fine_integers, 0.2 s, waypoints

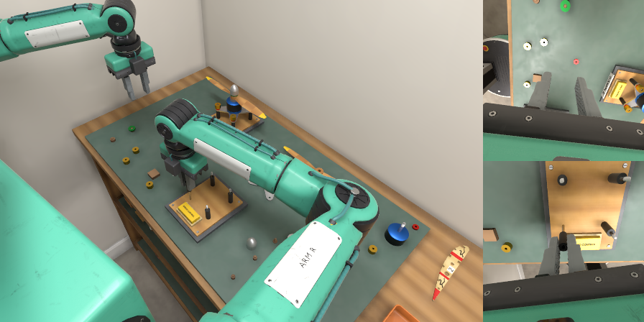R 449 114 100, 0 0 -100, -2 -100 0, 11. L 539 367 217, 0 0 -100, 99 -17 0, 35. Base. Camera 109 -305 769, 54 40 -74, 61 -79 1
44904,11450,9989,-31403,363,64,1145,53943,36667,21677,-24009,-20255,15,3487,0,0,0

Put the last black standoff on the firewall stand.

44957,11463,9051,-31413,369,54,26,53953,36667,21669,-24004,-20249,7,3487,1,-14,-1
